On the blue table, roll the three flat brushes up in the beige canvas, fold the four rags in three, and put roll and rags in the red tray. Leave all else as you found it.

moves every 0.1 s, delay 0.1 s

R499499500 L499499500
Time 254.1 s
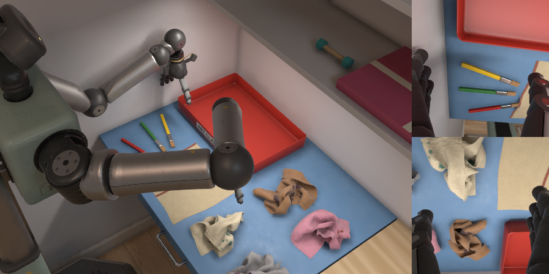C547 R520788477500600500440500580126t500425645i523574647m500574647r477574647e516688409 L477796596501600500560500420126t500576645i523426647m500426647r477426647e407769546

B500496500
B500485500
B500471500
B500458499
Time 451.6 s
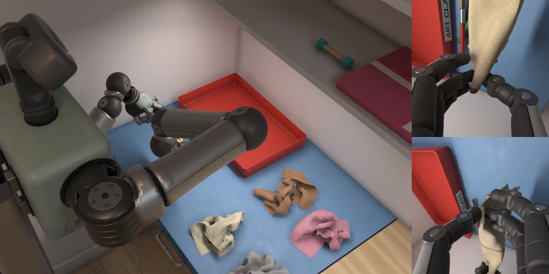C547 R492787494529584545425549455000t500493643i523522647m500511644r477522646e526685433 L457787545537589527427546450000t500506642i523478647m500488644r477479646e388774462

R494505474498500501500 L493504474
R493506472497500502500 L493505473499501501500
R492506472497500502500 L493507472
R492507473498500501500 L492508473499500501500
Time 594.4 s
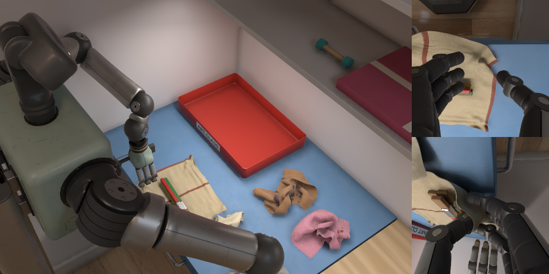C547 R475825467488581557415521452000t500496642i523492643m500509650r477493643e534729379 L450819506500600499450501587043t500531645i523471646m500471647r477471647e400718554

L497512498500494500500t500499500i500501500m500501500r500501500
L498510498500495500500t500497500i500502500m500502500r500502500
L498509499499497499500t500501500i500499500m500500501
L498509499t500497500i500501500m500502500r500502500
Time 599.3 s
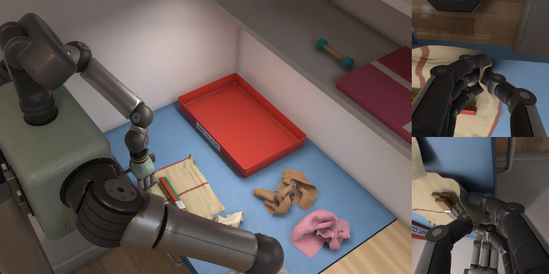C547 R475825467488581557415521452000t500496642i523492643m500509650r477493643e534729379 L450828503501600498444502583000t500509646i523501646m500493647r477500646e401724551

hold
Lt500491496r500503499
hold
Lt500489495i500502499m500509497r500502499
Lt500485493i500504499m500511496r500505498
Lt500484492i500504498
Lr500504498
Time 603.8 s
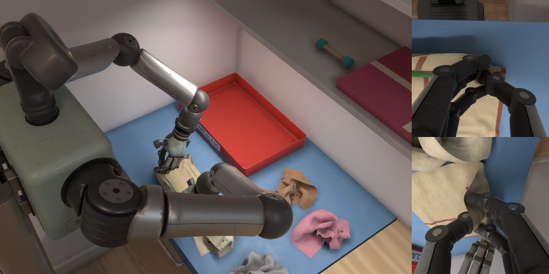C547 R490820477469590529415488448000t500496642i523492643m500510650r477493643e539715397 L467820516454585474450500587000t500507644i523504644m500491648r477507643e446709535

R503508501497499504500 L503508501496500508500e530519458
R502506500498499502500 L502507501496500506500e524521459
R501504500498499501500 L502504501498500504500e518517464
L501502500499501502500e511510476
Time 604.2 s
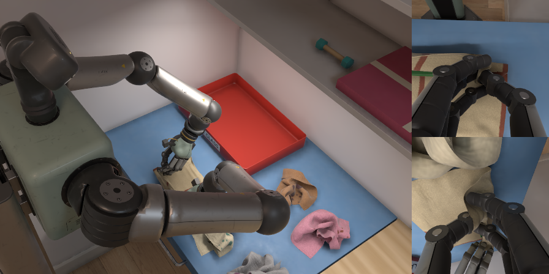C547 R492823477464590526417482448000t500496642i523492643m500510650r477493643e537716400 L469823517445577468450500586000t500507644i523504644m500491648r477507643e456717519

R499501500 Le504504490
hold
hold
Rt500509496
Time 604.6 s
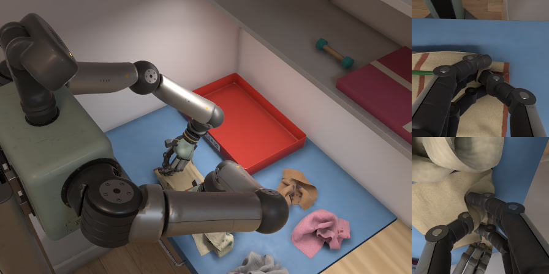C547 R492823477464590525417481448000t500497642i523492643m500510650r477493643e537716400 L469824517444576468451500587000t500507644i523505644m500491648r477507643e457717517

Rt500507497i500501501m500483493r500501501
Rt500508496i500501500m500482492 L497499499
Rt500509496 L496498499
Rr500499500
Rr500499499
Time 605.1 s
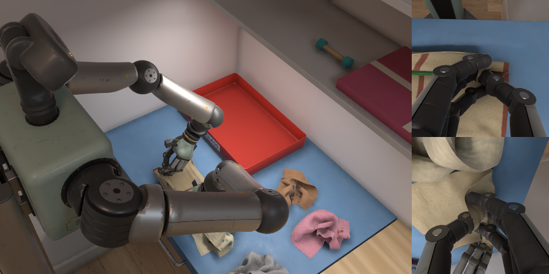C547 R492823477464590525417481448000t500497642i523493643m500510650r477494644e537716400 L469823517444577468451500587000t500507644i523505644m500491648r477507643e456717518

L497499499
hold
hold
R500499500 L498499499
R501499500 L499499500
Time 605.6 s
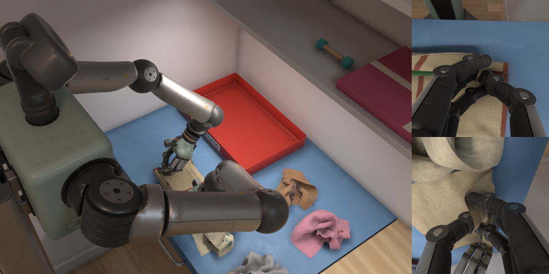C547 R492823477464590525417481448000t500497642i523493643m500510651r477493643e537716400 L469823517444577468451500587000t500507644i523504644m500491648r477507643e456717518

R502500501t500507497m500483493r500501501 L500499500
R502500501 L501499500
R502499501t500505498i500501501m500484493r500502501 L501499501e503508488
R503499502t500507497m500483493 L500499500e502513484
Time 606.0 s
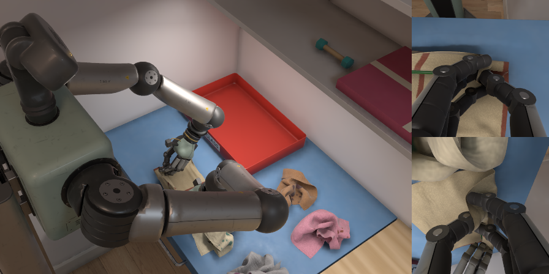C547 R493823478464590525417481448000t500497642i523493643m500510651r477494644e537716400 L470824518444576468451500587000t500507644i523505644m500491648r477507643e457718515

R502499502t500503499i500503501m500485494r500503501 L500499499
R501499501t500501499i500503501m500486494
Rr500502501
hold
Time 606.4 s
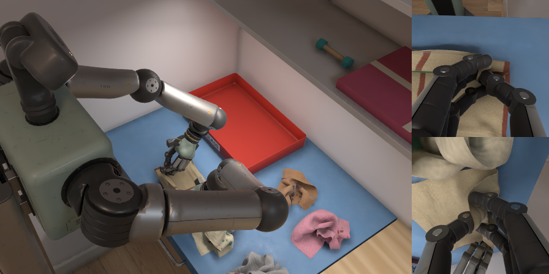C547 R494823479464590525417481448000t500496642i523496645m500510650r477496644e537716401 L471824518444576468451500587000t500507644i523505644m500491648r477507643e458721512

hold
Rt500503499
hold
Ri500499500m500486494 Lt500489494i500501500m500512495r500498501
Rt500504499 L497498499t500499498i500490502m500502497r500487503
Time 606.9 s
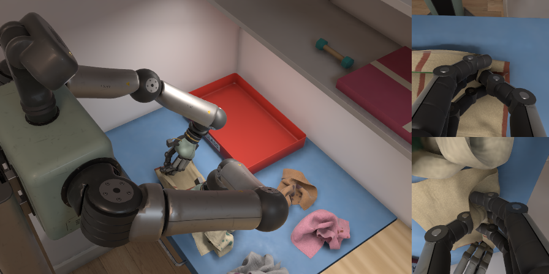C547 R494823479464590525417481448000t500496642i523496645m500509650r477497645e537716401 L471824518444576468451500587000t500507644i523505644m500491648r477507643e458721512

L496498500t500513500i500482502m500490498r500474504
Rr500499500 L496498501t500519501i500478502m500486499r500473503
Rt500504499m500485494 L496498501t500518501i500480501m500486499
L497499501i500486501m500492500r500490500
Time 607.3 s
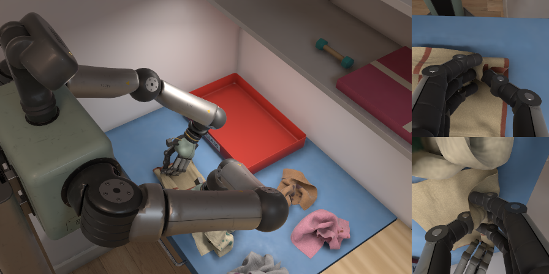C547 R494823479464590525417481448000t500496642i523496645m500510650r477497645e537716401 L470824518444576468451500587019t500518645i523486646m500481647r477483647e457721513

Rt500505498 L497499501t500505500
L496498500i500497500
Ri500499499m500484493 L496498500r500499500
Rr500499499 L496499501
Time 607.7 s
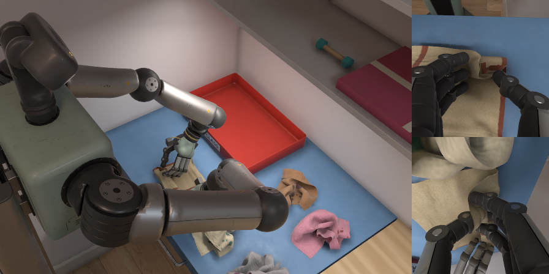C547 R494823479464590525417481448000t500497642i523496645m500510651r477496645e537716401 L470824519444576468451500587032t500526645i523476647m500476647r477477647e457721514

Rt500506497
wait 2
Ri500499500
Rt500507497m500483493 L497498499
L497496500501499499500
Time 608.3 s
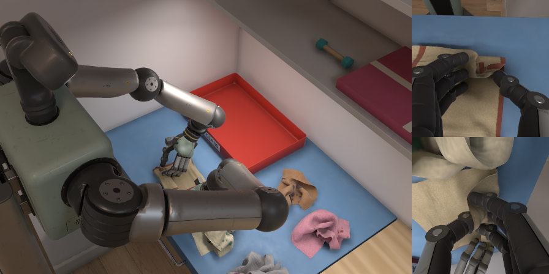C547 R494823479464590525417481448000t500497642i523494644m500510651r477495644e537716401 L469824520444576468451500587032t500526645i523476647m500476647r477477647e457721514

Rr500499500 L498493502502499497500
Rt500508497 L499489504503500495500e487478534
Rt500508496m500483492 L501486504504500493500e483471540
Rm500482492 L503485504504500491500e479472537
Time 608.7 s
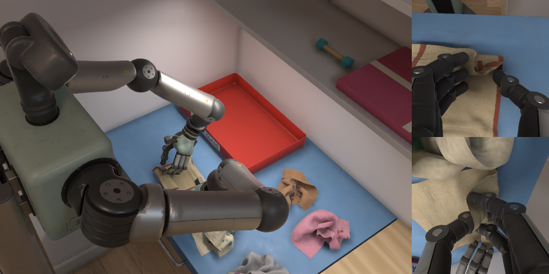C547 R494823479464590525417481448000t500497642i523494644m500510651r477494644e537716401 L470821521448581471450499587032t500526645i523476647m500476647r477477647e451712528

Rt500508496i500499499 L503487503505500490500
Rr500499499 L505488503506500489500
R500500499t500509496 L507489504506500488500
L508490505506500487500
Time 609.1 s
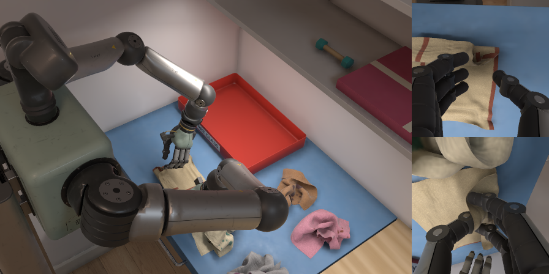C547 R494823479464590525417481448000t500497642i523493643m500510651r477494643e537716401 L473816523462590478450499587032t500526645i523476647m500476647r477477647e441703541

L509491506507500487500
L508493505506499490500
L506496503504499493500
L504498501502500496500
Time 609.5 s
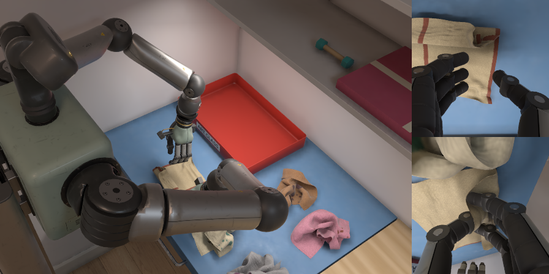C547 R494823479464590525417481448000t500497642i523493643m500510651r477493643e537716401 L477813526477596487450500586032t500526645i523476647m500476647r477477647e434699546

hold
L499499499
Rt500507497i500501501r500501501
Rt500503499i500503502m500485494r500503502
Rt500501499m500486494r500504502
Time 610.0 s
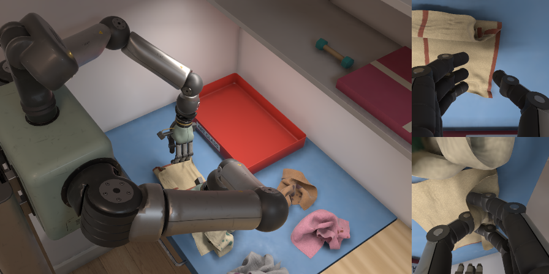C547 R494823479464590525417481448000t500497643i523493643m500510651r477494643e537716401 L478813526479597488450500586032t500526645i523476647m500476647r477477647e433699547

Ri500503501 L500499500
hold
L500499499
Rt500502500
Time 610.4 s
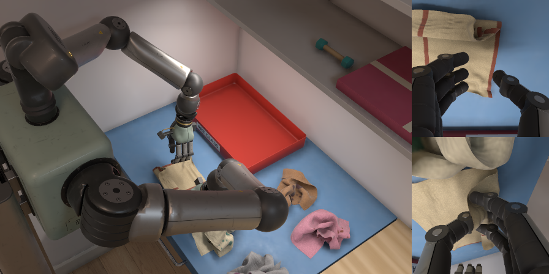C547 R494823479464590525417481448000t500496642i523496645m500510650r477497645e537716401 L478813526479597488450500586032t500526645i523476647m500476647r477477647e434699547

hold
hold
L495499494t500499500i500501500m500501500
L489499489500500499500
L484500485501500498500
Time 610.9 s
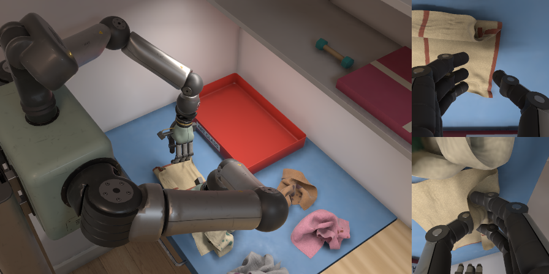C547 R494823479464590525417481448000t500497642i523497645m500510650r477497645e537716401 L477813525479597488450500587031t500526645i523477647m500477647r477477647e432699548

L480500482501500498500
L479500481501500498500
L480500481501500498500e491499505
L481501482501501498500
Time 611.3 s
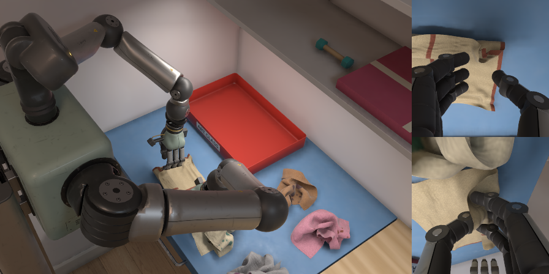C547 R494823479464590525417481448000t500497642i523497645m500510650r477497645e537716401 L469813517483598490450500586030t500525645i523477647m500477646r477477647e426699551

Rt500503499i500499500m500486494 L482502484501501498500
Rr500499500 L482503485501500498500
L482503485501500498500
Rt500502499 L483505485501500497500
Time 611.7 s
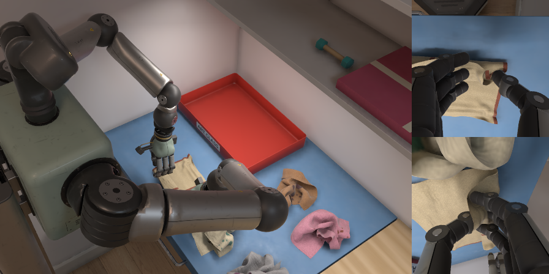C547 R494823479464590525417481448000t500497642i523496645m500510650r477497645e537716401 L461814510486599491450500587030t500525645i523477647m500477646r477477647e422701552

L484507486502500497500
Rt500502500i500501500r500501500 L488508489
L491508492501500499500
L495509496
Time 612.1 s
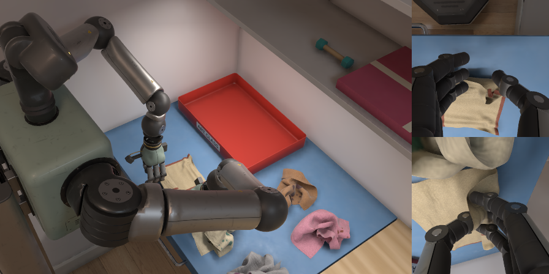C547 R494823479464590525417481448000t500496642i523496645m500510650r477497645e537716401 L456817505489599494450500587030t500525645i523477647m500477646r477477647e420704552

L497510497500500499500
Rt500503499i500499500 L499508498
Rr500499500 L499505499
Rt500502499
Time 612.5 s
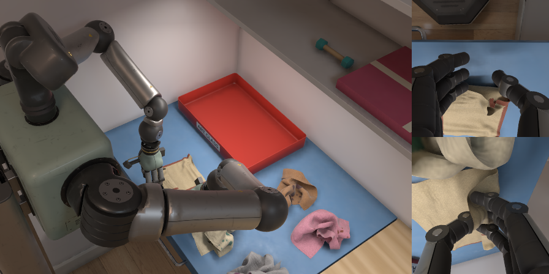C547 R494823479464590525417481448000t500497642i523496645m500510650r477497645e537716401 L455821504490599494450500587030t500525645i523477647m500477646r477477647e420706552

hold
Ri500501500 L500500499
Rt500502500r500501500
hold
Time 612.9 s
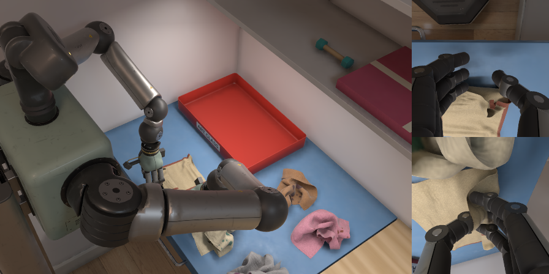C547 R494823479464590525417481448000t500496642i523496645m500510650r477496645e537716401 L455822504490599494450500587030t500525645i523477647m500477646r477477647e420707552

L501499500
L503499502
L506499503501500499500
L508499503
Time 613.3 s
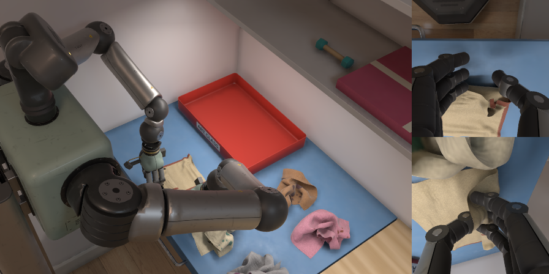C547 R494823479464590525417481448000t500497642i523497645m500510650r477497645e537716401 L456822505490599494450500587030t500525645i523477647m500477646r477477647e421707552

L508499504501500499500
L508500505501500499500e506496498
L509500505501500499500
L509499504501500498500
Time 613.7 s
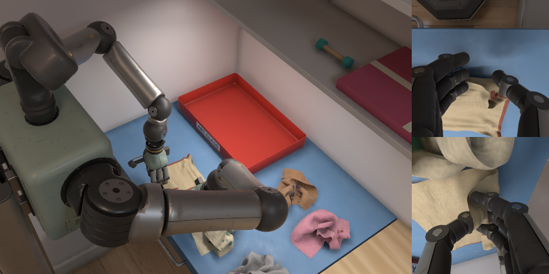C547 R494823479464590525417481448000t500497643i523497645m500510650r477497645e537716401 L460822507491599495451500587030t500525645i523477647m500477646r477477647e423705551

L508499504
L508499504501500499500
L507499503
L504499503501500499500
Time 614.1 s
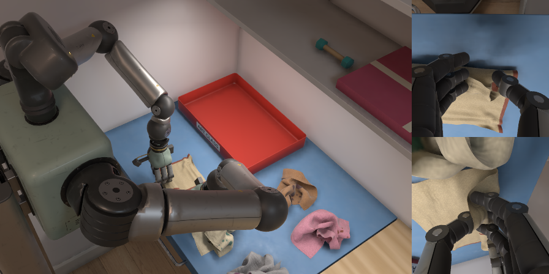C547 R494823479464590525417481448000t500497643i523497645m500510650r477497645e537716401 L464822509493600496450500587030t500525645i523477647m500477646r477477647e424705550

hold
L500500500
hold
hold
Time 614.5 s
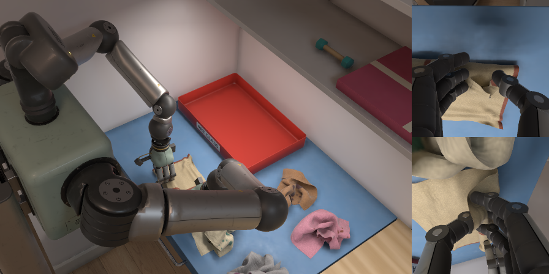C547 R494823479464590525417481448000t500497643i523497645m500510650r477497645e537716401 L465822510494600497450500587030t500525645i523477647m500477646r477477647e424705551

L499499499
Rt500501500i500502501m500488495r500502501 L500499499
R500499500t500492502i500511502m500498496r500511502 L502499501
R502499501t500481502i500518501m500511497r500518501 L504499502500499499500
R503499502t500478502i500521501m500515497r500522501 L507499504501499498500
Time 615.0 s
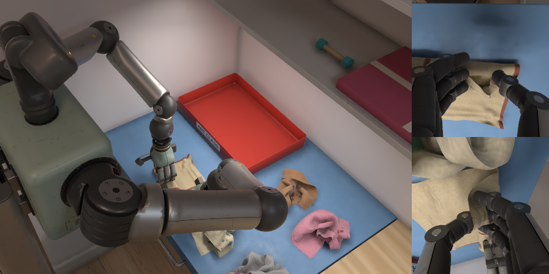C547 R494823479464590525417481448003t500490644i523506646m500511648r477506646e537716401 L466822511494600497450500587030t500525645i523477647m500477646r477477647e424705550

R504499502t500483501i500520501m500515499r500519501 L508499505501500498500
R504500502m500508499r500512500 L509499504501500498500
R504500502i500507500r500506500 L508499503501500498500
R504500502m500501500 L508500503501500498500
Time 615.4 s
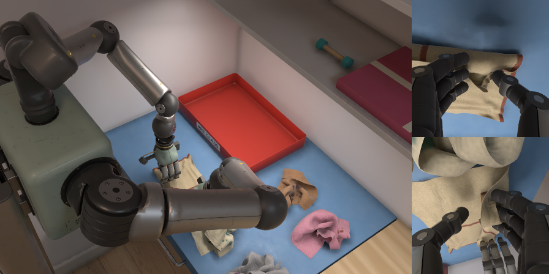C547 R496823480464590525417481448033t500474645i523524647m500525646r477524647e537715402 L470822513497600498450500586030t500525645i523477647m500477646r477477647e425705550

R505499502 L508500504501500498500
R504499502 L507499504501500498500
R504500502 L507499503
R504500502499500497500 L507500503
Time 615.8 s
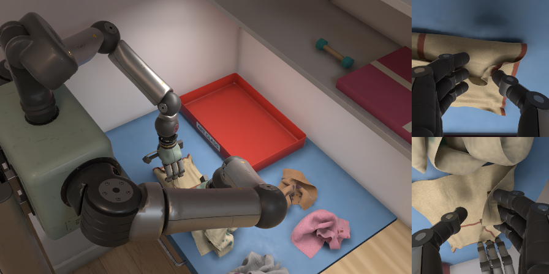C547 R498823482464590525417481448034t500473645i523525647m500525647r477524647e537715403 L473822515499600500450500586030t500525645i523477647m500477646r477477647e425705550

R505501502499501495500 L506502503
R505501503499501494500 L506503503
R505501503498501494500 L506504503
R505501503498500494500 L506504503501500499500
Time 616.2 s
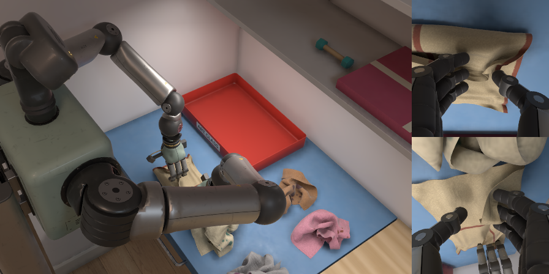C547 R501824483472593523415487449034t500473645i523525647m500525647r477524647e536714406 L476824517499600500450500587030t500525645i523477647m500477646r477477647e427706549

R505502503498500495500 L506504503
R506501503499500496500 L506504503
R506501503499500497500 L506503503
R506501503 L507502503
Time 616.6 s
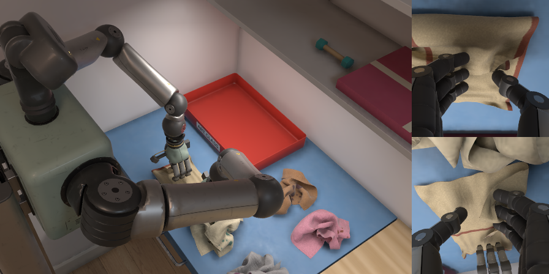C547 R504825485477595521414491449034t500473645i523525647m500525647r477524647e535714409 L479826519500600500450500587030t500525645i523477647m500477646r477477647e428707548

R506501503 L506502502
R505500502 L504501502
R503500501 L502500501
hold
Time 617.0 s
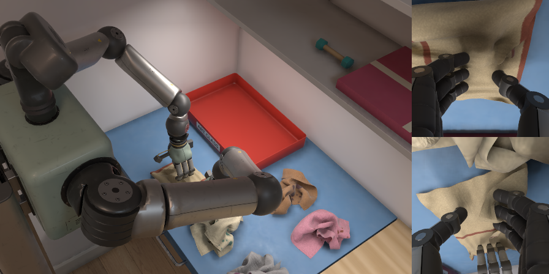C547 R506826486478595521414491449034t500473645i523525647m500525647r477524647e535714410 L481827520500600500450500587030t500525645i523477647m500477646r477477647e430708547

hold
hold
R500495499500502499500r500501500 L501496501t500501500i500499500m500499500e504496499
R501490500499505498500t500496500i500504500m500504500r500505500 L502491503t500504500i500495500m500495500r500496500
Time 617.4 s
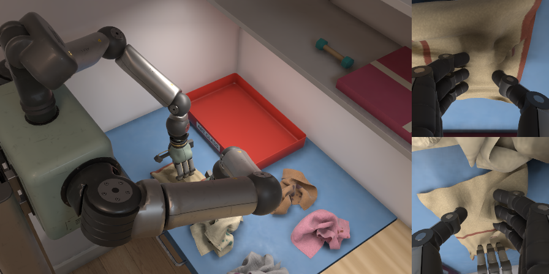C547 R506825486478595521414491450034t500473645i523525647m500525647r477525647e535714410 L482826520500600500450500587030t500525645i523477647m500477646r477477647e430707547

R502484501498507498500t500495500i500505500m500505500r500505500 L503486504t500505500r500495500
R502482501498509498500r500504500 L504485505
R502485501498511498500e502491502 L503487504t500502500
R502490501497513498500 L502490504
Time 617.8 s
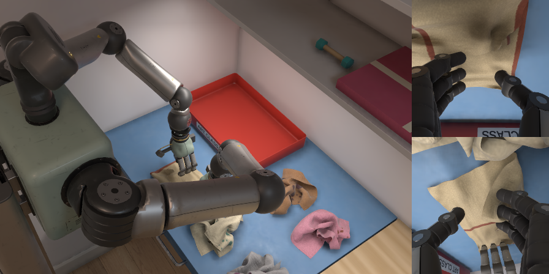C547 R508819487484596521408493463043t500469645i523530647m500530647r477529647e536710410 L483821522500600500450500587039t500529645i523472647m500472647r477472647e430703548

R502493500497514499500 L502493504
R502494501497516500500 L502495504
R502495500497517500500 L502495503500500499500
R501496500498517500500 L502494503
